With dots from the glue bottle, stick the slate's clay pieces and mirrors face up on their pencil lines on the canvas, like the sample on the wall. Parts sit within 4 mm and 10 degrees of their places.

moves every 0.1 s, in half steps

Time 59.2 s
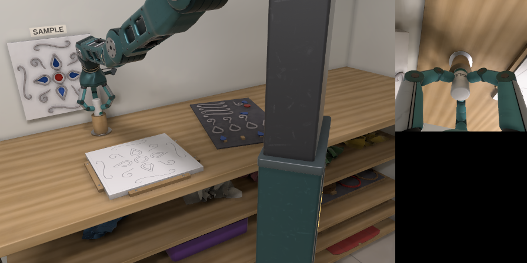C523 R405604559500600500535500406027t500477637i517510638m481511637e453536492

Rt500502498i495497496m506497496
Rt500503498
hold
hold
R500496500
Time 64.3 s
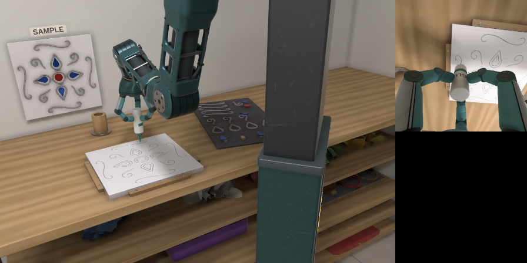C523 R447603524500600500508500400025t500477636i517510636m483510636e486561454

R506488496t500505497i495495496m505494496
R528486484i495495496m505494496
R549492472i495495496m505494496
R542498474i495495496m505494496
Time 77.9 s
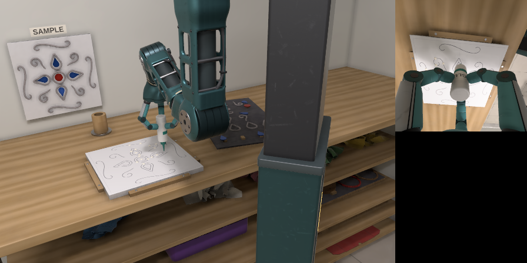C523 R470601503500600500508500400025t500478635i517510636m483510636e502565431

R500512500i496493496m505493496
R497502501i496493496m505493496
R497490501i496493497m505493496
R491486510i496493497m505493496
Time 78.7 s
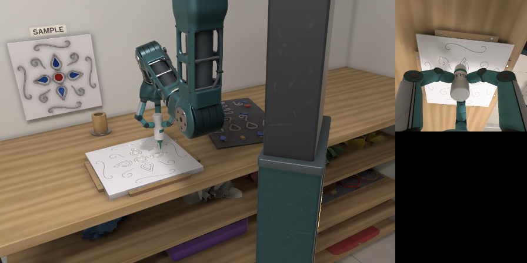C523 R466601507500600500508500400025t500478635i517510636m483510636e500565435

R500510500i496493496m505493496
Ri496493496m505493496
Ri496493496m505493496
R500500500i496493497m505493496
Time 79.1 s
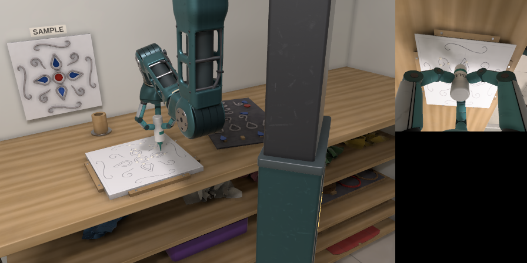C523 R466603506500600500508500400025t500478635i517510636m483510636e500565435

Ri496493497m505493496
Ri496493496m505493496
R501494503i496493496m505493496
R508488509500502500500i496493496m505493496
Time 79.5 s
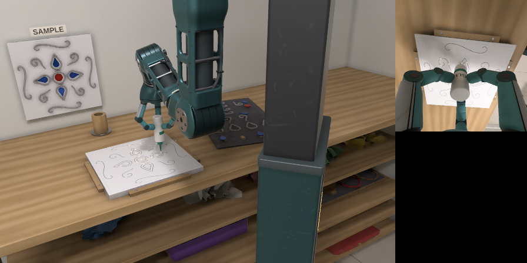C523 R466602507500600500508500400025t500478635i517510636m483510636e500565435

R529488541500510500500i496493496m505493496
R550494573500518500500i496493496m505493496
R544500565500514500500i496493496m505493496
R523504533500508500500i496493496m505493496
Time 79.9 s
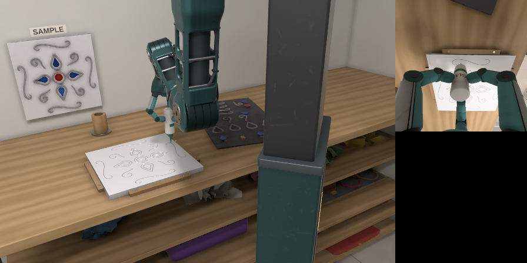C523 R474601518499600499499499400025t500478635i517510636m483510636e498564442

R508510509i496493496m505493496
R503512499i496493496m505493496
R499502496i496493496m505493496
R501488492i496493496m505493496
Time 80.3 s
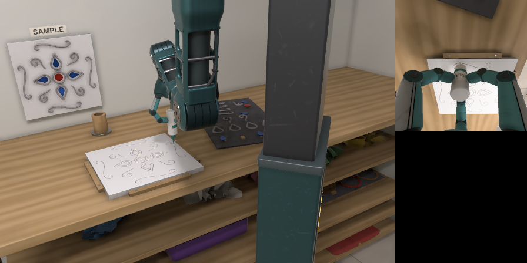C523 R476603519500600500498500400025t500478635i517510636m483510636e498564442

R507486471i496493496m505493496
R514492450500498500500i496493496m505493496
R512500456i496493497m505493496
R506504475i496493497m505493496
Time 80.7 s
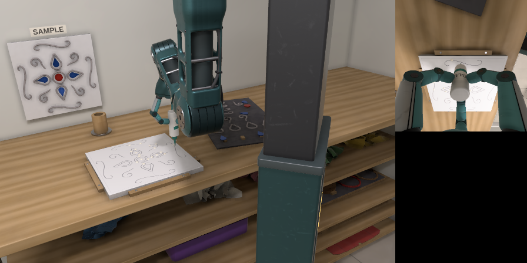C523 R478601511500600500499500400025t500478635i517510636m483510636e500565435

R501510492i496493496m505493496
R500514500i496493496m505493496
R500504500i496493496m505493496
R502490494i496493496m505493496
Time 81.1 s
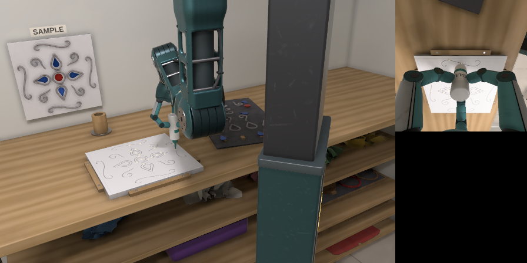C523 R478603510500600500499500400025t500478635i517510636m483510636e501565434

R509486471i496493496m505493496
R517490449i496493496m505493496
R514498456i496493496m505493496
R505504477i496493496m505493496
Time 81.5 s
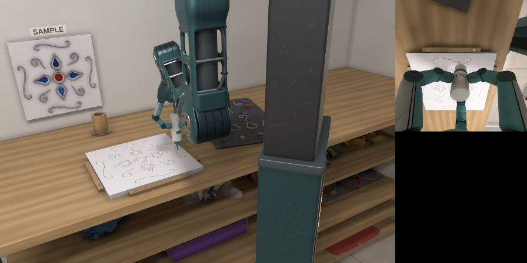C523 R480601502500600500499500400025t500478635i517510636m483510636e504565427

R500510494i496493496m505493496
R500514500i496493496m505493496
R501504498i496493496m505493496
R498490493500498500500i496493496m505493496
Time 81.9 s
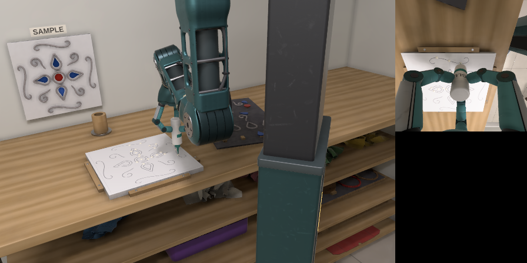C523 R480603501500600500498500400025t500478635i517510636m483510636e504565425

R484486472500490500500i496493496m505493496
R472492451500484500500i496493496m505493496
R476498459500488500500i496493496m505493496
R488504479500494500500i496493496m505493496
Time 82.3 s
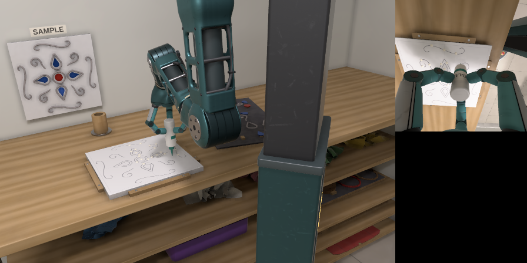C523 R476601493500600500507500400025t500478635i517510636m483510636e508564421

R496510494i496493496m505493496
R499514497i496493496m505493496
R501502498i496493496m505493496
R503488497i496493496m505493496
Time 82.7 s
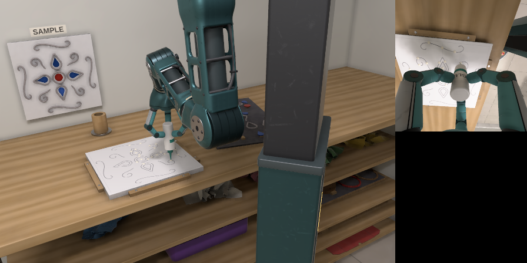C523 R475603492500600500508500400025t500478635i517510636m483510636e509564420

R509486486i496493496m505493496
R515492473t500505498i496493496m505493496
R514500475i496493496m505493496
R508504488i496493496m505493496
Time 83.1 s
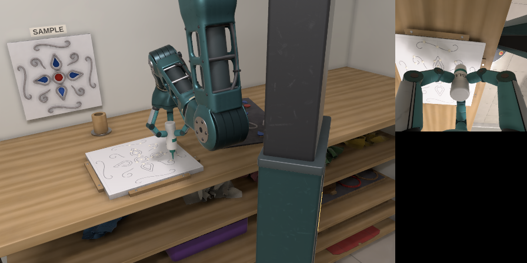C523 R478601488500600500508500400025t500478636i517510636m483510636e511563416

R503510497i496493497m505493496
R500514500i496493497m505493496
R498504499i496493496m505493496
R494490500i496493496m505493496
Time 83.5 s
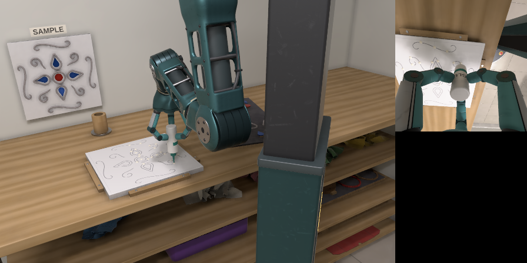C523 R478603488500600500508500400025t500478636i517510636m483510636e511563415

R477486501i496493496m505493496
R460490502i496493496m505493496
R464498501i496493496m505493496
R480506502i496493496m505493496
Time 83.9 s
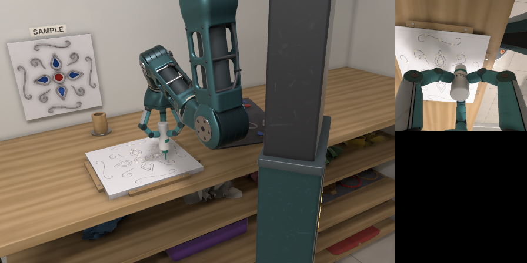C523 R472601488500600500508500400025t500478636i517510636m483510636e511564420

R494512500i496493496m505493496
R501512498i496493496m505493496
R501502496i496493496m505493496
R495488496i496493496m505493496
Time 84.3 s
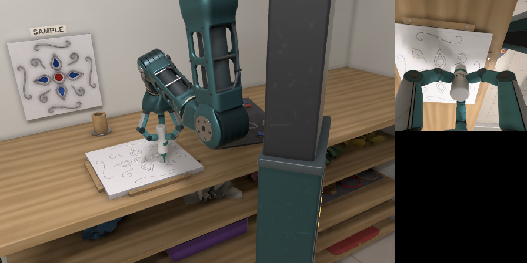C523 R471603488500600500508500400025t500478636i517510636m483510636e511564420

R475486481i496493496m505493496
R456492467i496493496m505493496
R461498471t500505497i496493496m505493496
R480504483i496493496m505493496
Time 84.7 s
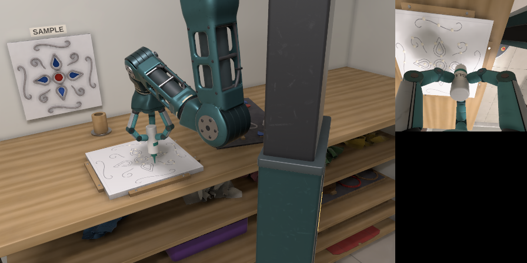C523 R464601483500600500508500400025t500478636i517510636m483510636e512564423

R494508494i496493496m505493496
R498510499i496493497m505493496
Ri496493497m505493496
R500502500i496493497m505493496
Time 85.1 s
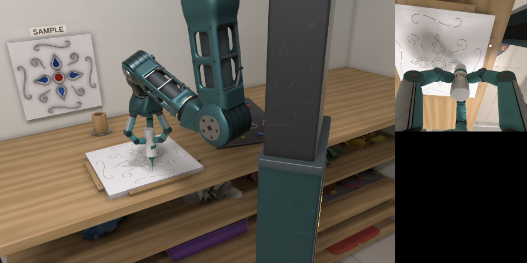C523 R463603482500600500508500400025t500478636i517510636m483510636e512564423

Ri496493496m505493496
Ri496493496m505493496
Ri496493496m505493496
R500494500i496493496m505493496
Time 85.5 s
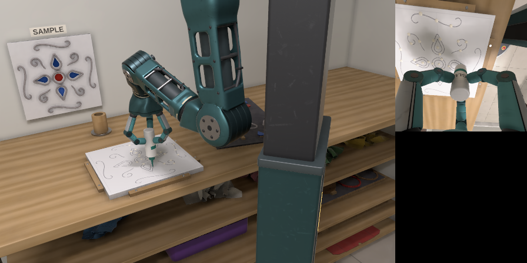C523 R463603482500600500508500400025t500478636i517510636m483510636e512564423

R497490503i496493496m505493496
R484490510i496493496m505493496
R474492515i496493497m505493496
R479498512i496493497m505493496
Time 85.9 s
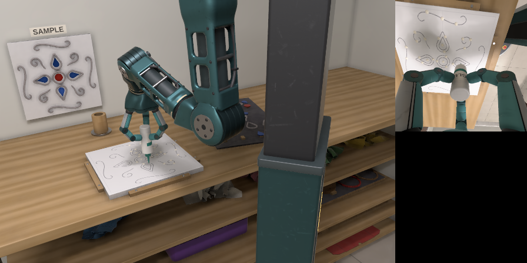C523 R459601484500600500508500400025t500478636i517510636m483510636e509564426

R489506507i496493496m505493496
R497510501500498500500i496493496m505493496
R500512500i496493496m505493496
R501502498i496493496m505493496
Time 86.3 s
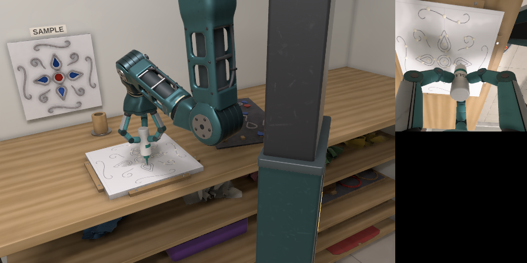C523 R459603485500600500509500400025t500478636i517510636m483510636e508564426

R499490496i496493496m505493496
R504486482i496493496m505493496
R509492467i496493496m505493496
R507498471i496493496m505493496
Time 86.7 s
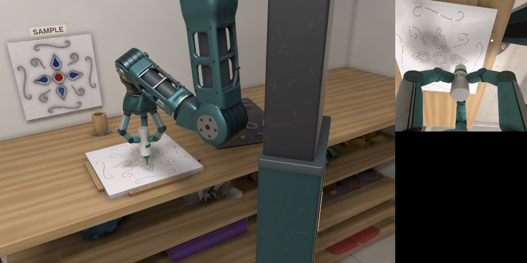C523 R460601480500600500509500400025t500478636i517510636m483510636e511564425

R503504484i496493497m505493496
R500512494i496493497m505493496
R501514498i496493496m505493496
R502502501i496493496m505493496
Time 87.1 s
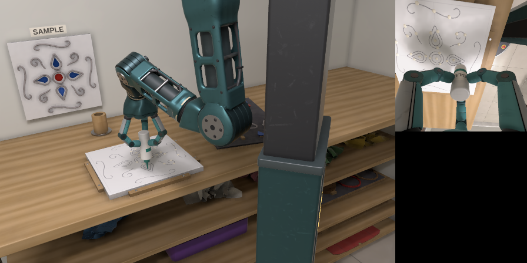C523 R460603479500600500509500400025t500478636i517510636m483510636e513564424

R511488499496500499500i496493496m505493496
R545486491488500492500i496493496m505493496
R579494483480500485500i496493496m505493496
R568500486481500488500i496493496m505493496
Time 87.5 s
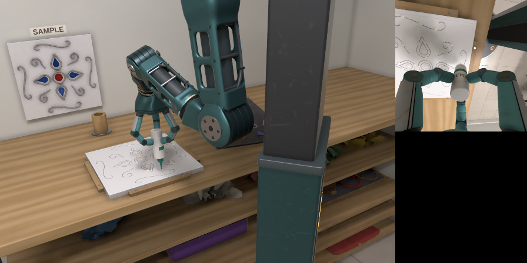C523 R471601476507599489508489401025t500478636i517510636m483510636e513563421

R534506492i496493496m505493496
R511510497497500497500i496493496m505493496
R502514501i496493496m505493496
R497502501i496493497m505493496
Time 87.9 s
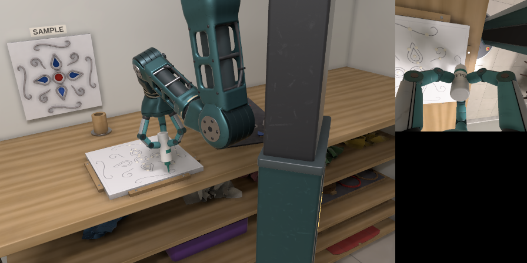C523 R474603475508599486508486401025t500478636i517510636m483510636e513563419

R492488498i496493497m505493496
R472486489506500502500i496493496m505493496
R450492480510500503500i496493496m505493496
R457498482508500502500i496493496m505493496
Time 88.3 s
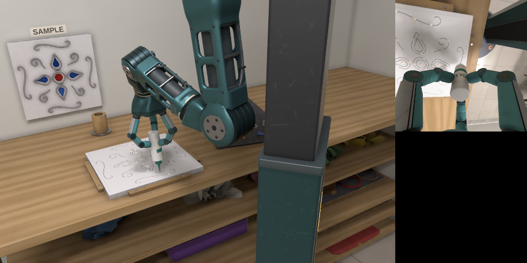C523 R467601473507599491508491401025t500478636i517510636m483510636e514563422

R478504491504500501500i496493496m505493496
R492510498i496493496m505493496
R498514499i496493496m505493496
R501502498i496493496m505493496
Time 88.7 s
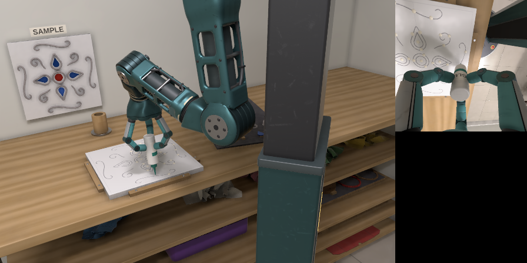C523 R465603472507599492508491401025t500478636i517510636m483510636e514564423

R495488496i496493496m505493496
R474486490505500504500i496493496m505493496
R454492479509500505500i496493496m505493496
R460498481505500504500i496493496m505493496
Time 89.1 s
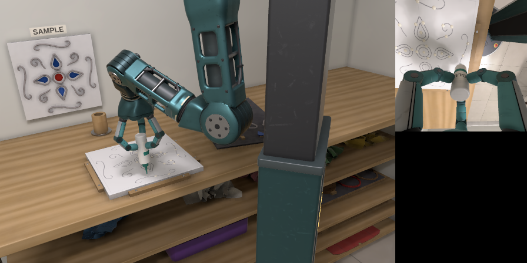C523 R459601469505600496508496400025t500478636i517510636m483510636e514564426

R480504491501500503500i496493496m505493496
R494510498i496493497m505493496
R500514500i496493497m505493496
R500502500i496493496m505493496
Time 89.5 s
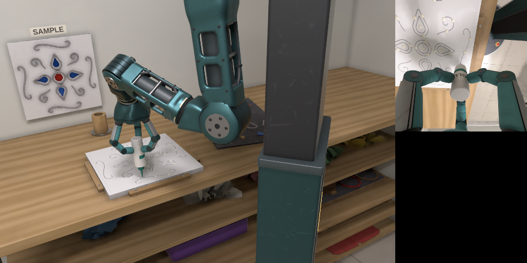C523 R457603468504600496508496400025t500478636i517510636m483510636e513564427

R495490503502500501500i496493496m505493496
R474486515505500504500i496493496m505493496
R455492523506500506500i496493496m505493496
R462498521504500506500i496493496m505493496
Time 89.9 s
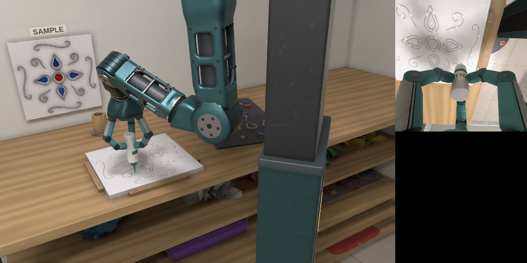C523 R451601472501600499508499400025t500478636i517510636m483510636e509565429

R480504510i496493496m505493496
R494510504i496493496m505493496
R500512500i496493496m505493496
R501502498499500502500i496493496m505493496
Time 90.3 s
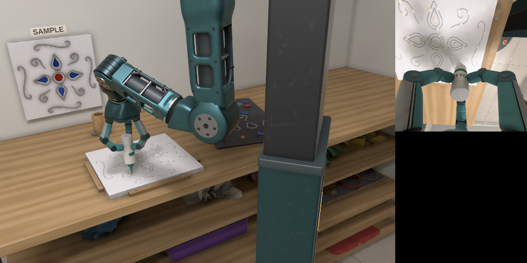C523 R449603473500600500508500400025t500478636i517510636m483510636e508565429

R497490497i496493496m505493496
R484488491500494500500i496493496m505493496
R471492484500488500500i496493496m505493496
R477498486500490500500i496493496m505493496
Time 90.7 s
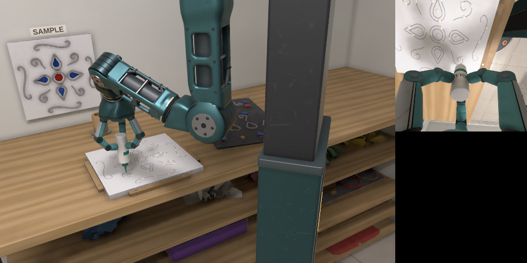C523 R445601471500600500514500401025t500478636i517510636m483510636e506565430

R490504493i496493496m505493496
R497508497500498500500i496493497m505493496
R498510499i496493497m505493496
Ri496493496m505493496
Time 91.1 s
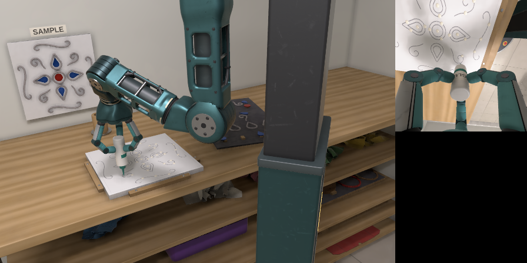C523 R444603470500600500515500401025t500478636i517510636m483510636e506565431

Ri496493496m505493496
Ri496493496m505493496
Ri496493496m505493496
Ri496493496m505493496
R501494503i496493496m505493496
R500490506500502500500i496493496m505493496
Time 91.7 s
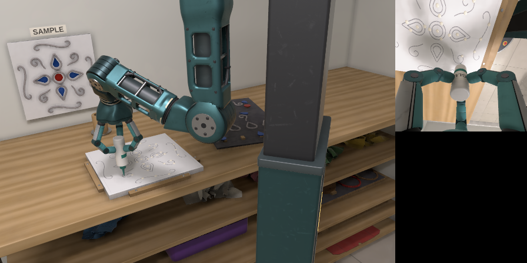C523 R444602470500600500515500401025t500478636i517510636m483510636e506565431

R501490523500508500500i496493496m505493496
R501492542500512500500i496493496m505493496
R501498536500510500500i496493496m505493496
R500504519i496493496m505493496
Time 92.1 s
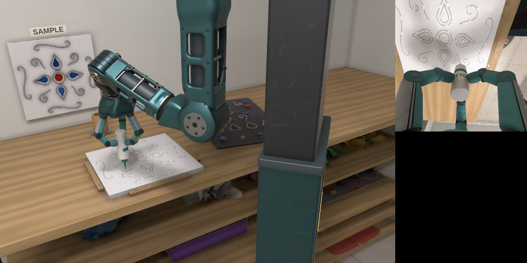C523 R445601477500600499508499400025t500478636i517510636m483510636e502565432

R500512506i496493496m505493496
R500514500i496493496m505493496
R500502500i496493497m505493496
R496488505i496493497m505493496
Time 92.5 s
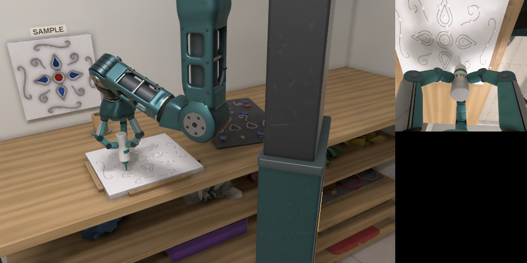C523 R445603477500600500508500400025t500478636i517510636m483510636e502565432

R479486527i496493496m505493496
R464492545i496493496m505493496
R469498538i496493496m505493496
R483504520i496493496m505493496
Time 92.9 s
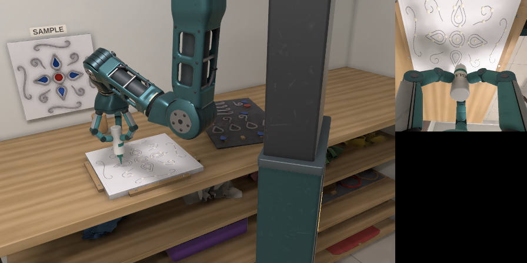C523 R439601485500600499508499400025t500478636i517510636m483510636e495565436

R496510505i496493496m505493496
R503514499i496493496m505493496
R503504499i496493496m505493496
R501488503i496493496m505493496
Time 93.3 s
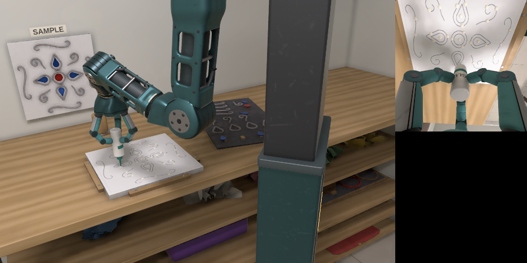C523 R439603485500600500508500400025t500478636i517510636m483510636e495565436

R505484516i496493496m505493496
R514492528i496493496m505493496
R514500521i496493496m505493496
R508504509i496493496m505493496
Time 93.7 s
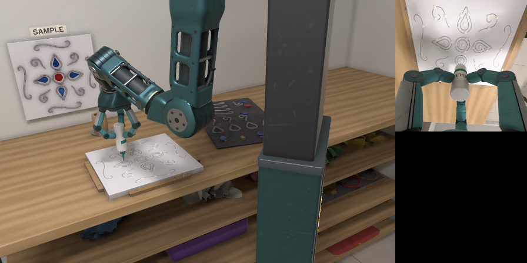C523 R441601489500600500508500400025t500478636i517510636m483510636e494565437

R503510503i496493497m505493496
R500514500i496493497m505493496
R498504499i496493496m505493496
R496488499i496493496m505493496
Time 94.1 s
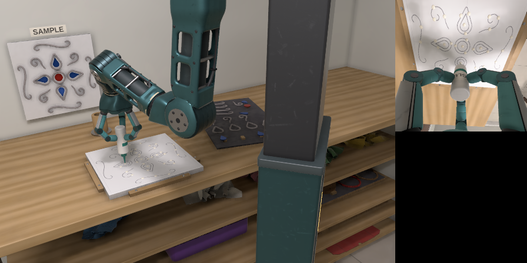C523 R441603489500600500508500400025t500478636i517510636m483510636e495565437

R480484496i496493496m505493496
R466490493i496493496m505493496
R470498495i496493496m505493496
R484506497i496493496m505493496
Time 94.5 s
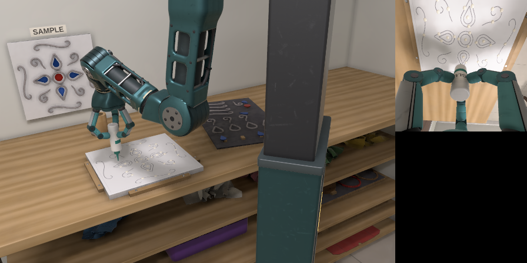C523 R436601489500600500508500400025t500478636i517510636m483510636e491564439

R494512498i496493496m505493496
R500514500i496493496m505493496
R501502496i496493496m505493496
R497488489500498500500i496493496m505493496
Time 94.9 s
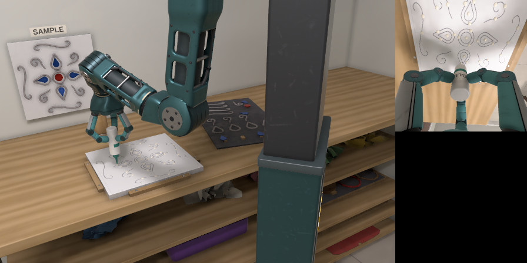C523 R435603488500600500508500400025t500478636i517510636m483510636e491564438

R481486450500486500500i496493496m505493496
R466492409500476500500i496493496m505493496
R473498422500480500500i496493497m505493496
R486504458500490500500i496493497m505493496
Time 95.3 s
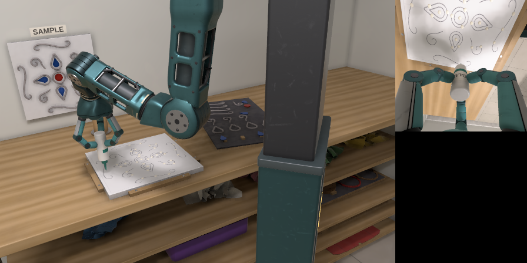C523 R430601474500600500521500402025t500478636i517510636m483510636e492564436

R494510486i496493496m505493496
R498514499i496493496m505493496
R501504504i496493496m505493496
R500490506i496493496m505493496
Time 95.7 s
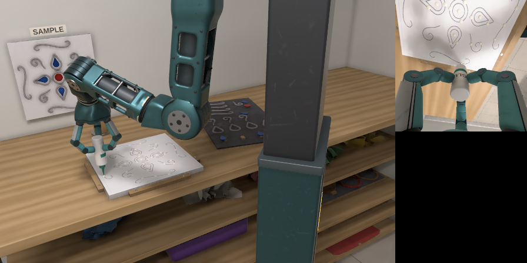C523 R429603473500600500522500402025t500478636i517510636m483510636e493564435

R493484529500506500500i496493496m505493496
R485490552500512500500i496493496m505493496
R488498544500512500500i496493496m505493496
R494504525i496493496m505493496
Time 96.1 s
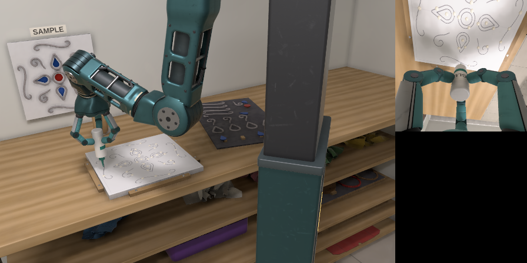C523 R427601481500600500516500401025t500478636i517510636m483510636e488564438

R499512508500502500500i496493496m505493496
R500514500i496493496m505493496
R500502500i496493497m505493496
R498488506i496493497m505493496
